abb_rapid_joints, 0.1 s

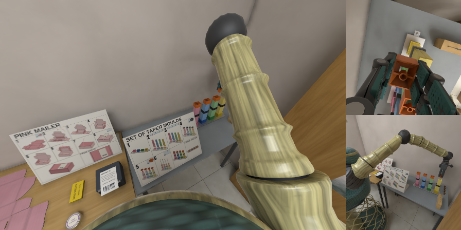R joints 121 -1 -42 69 40 -66 29, 883 -517 265, 1 0 -100, -95 -32 -1, 35. Torso joints 606. Base. Camera 133 -13 721, 73 -11 -67, -15 -99 0
MoveAbsJ [121.3,-1.5,-41.9,68.7,39.6,-66.3,29.3], vmax, fine, tool0;
g_MoveTo 34.8;
Set_torso [605.6];
Set_base [0.0,0.0,0.0];

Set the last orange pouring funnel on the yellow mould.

MoveAbsJ [123.5,-1.6,-43.2,72.4,39.5,-66.2,26.6], vmax, fine, tool0;
g_MoveTo 29.0;
